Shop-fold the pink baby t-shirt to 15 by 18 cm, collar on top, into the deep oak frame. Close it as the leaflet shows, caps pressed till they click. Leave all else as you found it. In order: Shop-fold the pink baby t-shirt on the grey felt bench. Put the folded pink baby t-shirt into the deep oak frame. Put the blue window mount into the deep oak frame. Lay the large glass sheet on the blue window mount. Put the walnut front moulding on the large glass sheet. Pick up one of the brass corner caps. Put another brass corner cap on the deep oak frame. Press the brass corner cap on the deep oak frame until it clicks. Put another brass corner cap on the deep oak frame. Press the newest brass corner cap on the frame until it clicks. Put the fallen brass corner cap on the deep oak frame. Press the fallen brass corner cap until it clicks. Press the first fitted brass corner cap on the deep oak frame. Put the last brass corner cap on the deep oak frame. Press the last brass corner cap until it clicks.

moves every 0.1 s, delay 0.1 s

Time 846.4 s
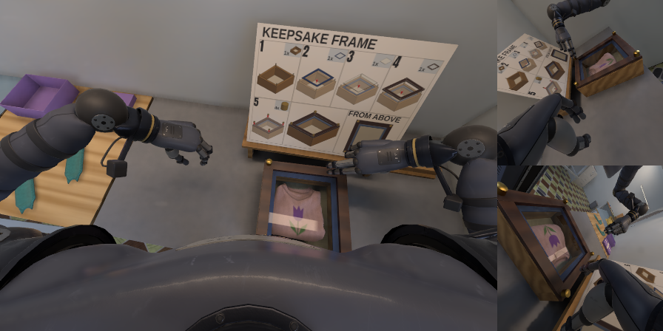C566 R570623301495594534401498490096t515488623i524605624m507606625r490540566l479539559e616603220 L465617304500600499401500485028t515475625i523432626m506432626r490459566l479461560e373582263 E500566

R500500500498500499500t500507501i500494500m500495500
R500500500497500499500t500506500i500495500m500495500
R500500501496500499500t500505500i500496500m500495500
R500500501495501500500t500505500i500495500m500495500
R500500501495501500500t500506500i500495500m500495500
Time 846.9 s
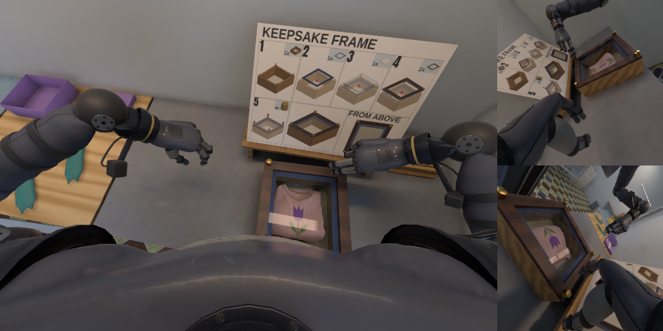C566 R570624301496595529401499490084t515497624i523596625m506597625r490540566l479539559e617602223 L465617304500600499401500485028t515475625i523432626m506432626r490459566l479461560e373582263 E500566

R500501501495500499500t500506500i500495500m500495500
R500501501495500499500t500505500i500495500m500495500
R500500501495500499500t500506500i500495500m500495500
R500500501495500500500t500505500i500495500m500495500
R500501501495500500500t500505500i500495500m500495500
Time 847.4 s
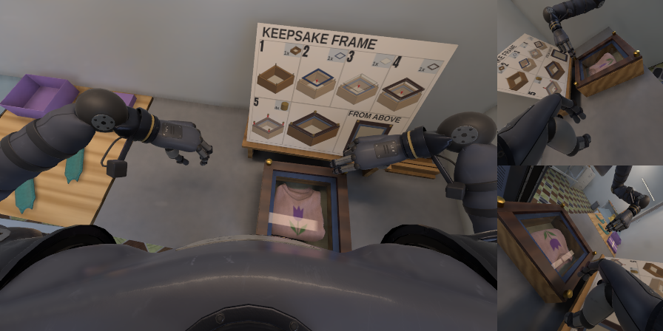C566 R570624302497598520400499490069t515505624i523588625m506589625r490540566l479539559e620600228 L465617304500600499401500485028t515475625i523432626m506432626r490459566l479461560e373582263 E500566

R500501501496500499500t500505500i500495500m500495500
R500501501496500499500t500505500i500495500m500495500
R500500501495501499500t500505500i500495500m500495500
R500500501495501499500t500504500i500495500m500495500
R501500501495500500500t500504500i500495500m500495500
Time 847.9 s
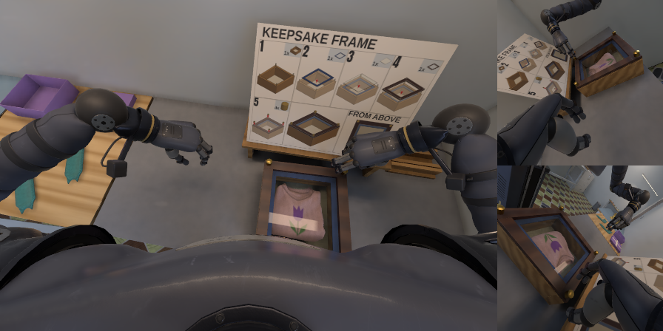C566 R570624302499599511400500491054t515512624i523581625m506582625r490540566l479539559e622599233 L465617304500600499401500485028t515475625i523432626m506432626r490459566l479461560e373582263 E500566

R500501501495500500500t500504500i500495500m500495500
R500501501495500499500t500504500i500495500m500495500
R500501501495500499500t500504500i500495500m500495500
R500502501t500504500i500495500m500495500
R500503501498500500500t500504500i500495500m500495500
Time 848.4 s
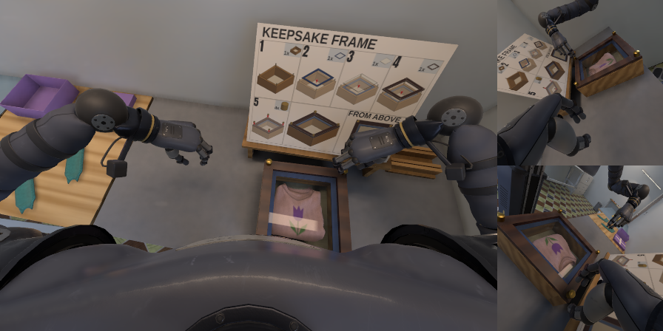C566 R570625302500600502400500491040t515518624i523573625m506574625r490540566l479539559e623598237 L465617304500600499401500485028t515475625i523432626m506432626r490459566l479461560e373582263 E500566

R500503500498500500500t500504500i500495500m500495500
R500503500t500504500i500495500m500495500
R500503500t500504500i500495500m500495500
Rt500504500i500495500m500495500
Rt500504500i500495500m500495500
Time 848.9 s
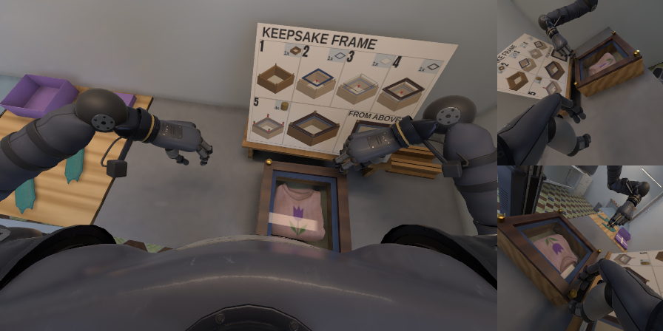C566 R570626302500600500400500491027t515524624i523565625m506566625r490540566l479539559e622598238 L465617304500600499401500485028t515475625i523432626m506432626r490459566l479461560e373582263 E500566

Rt500505500i500495500m500495500
Rt500505500i500495500m500495500
Rt500505500i500495500m500495500
Rt499505500m500496500
Rt499505500
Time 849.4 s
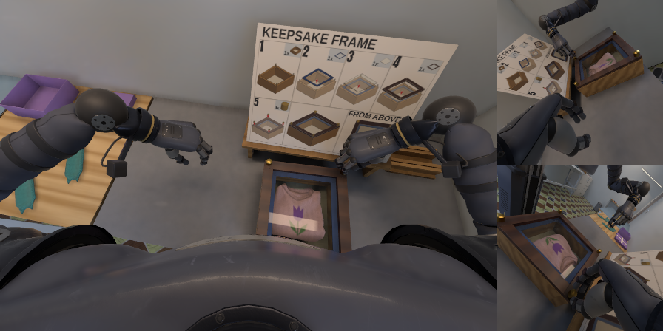C566 R570627302500600500400500491012t516531624i523558626m506558625r490540566l479539559e622598238 L465617304500600499401500485028t515475625i523432626m506432626r490459566l479461560e373582263 E500566

Rt500505500
Rt500502499i500499499m500499499
Rt501506498i500497499m500497499r500500498l500500499
Rt500502500i500501500m501500500r500500499l500500501
Rm500501501r500500501l500500501
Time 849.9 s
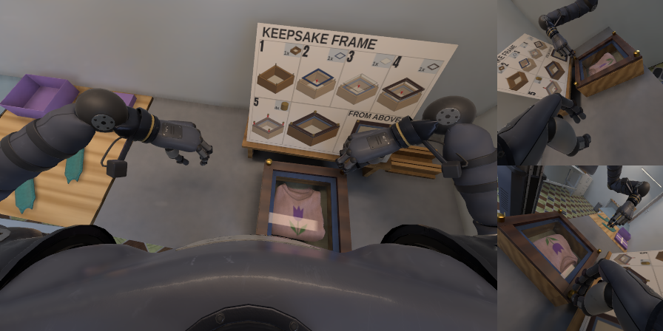C566 R570627302500600500400500491003t515537624i523554625m506555625r490540566l479539559e622598238 L465617304500600499401500485028t515475625i523432626m506432626r490459566l479461560e373582263 E500566

Rr500500501
hold
hold
R500501500
hold
R500503499
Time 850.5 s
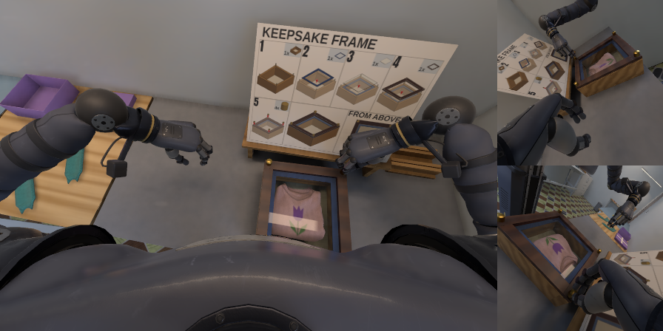C566 R570627302500600500400500491003t515538624i523556625m506556626r490540566l478539560e622598238 L465617304500600499401500485028t515475625i523432626m506432626r490459566l479461560e373582263 E500566

R500504499
R500504499
R500504500
R500506500
R501507500
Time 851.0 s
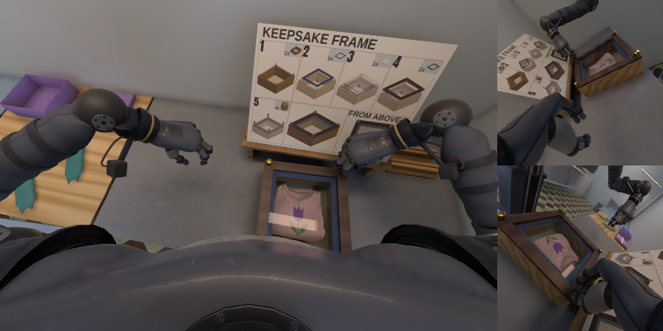C566 R570628302500600500400500491002t515538624i523556625m506555624r490540566l478539560e622598237 L465617304500600499401500485028t515475625i523432626m506432626r490459566l479461560e374582263 E500566

R501507500
R502507500m501503502
R502507500m501504503
R503508500m501505504
hold
Rm500506505
hold
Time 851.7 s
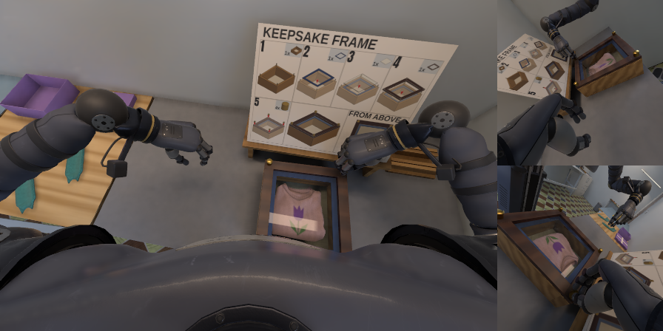C566 R570629302499600501400499491002t515538624i523556625m506553623r490540566l478539560e622599238 L465617304500600500401500485028t515475625i523432626m506432626r490459566l479461560e374582264 E500566

Rt500499500m500507506
hold
R503509500m501508506
R503510500m501509506
R503511500m501510507
R503512500t499501500m501511507
R503513500m501512507
R504514500m501513508
Rm501514508
R504514500m501515509
Rm501516509
Rt500502500m501517509
Rm501518510
R504512500m501519510
R504510500
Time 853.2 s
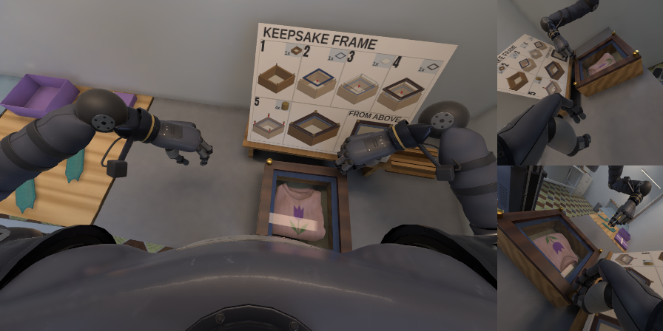C566 R570629303499600501400499491002t515537625i523556625m506552623r490540566l478539560e622599238 L465617304500600500401500485028t515475625i523432626m506432626r490459566l479461560e374582264 E500566

R503508500t500502499m501519509
R503506500t500501499m501520508e497503499
R502505500t500499500
R501503500m501519507
R500501499
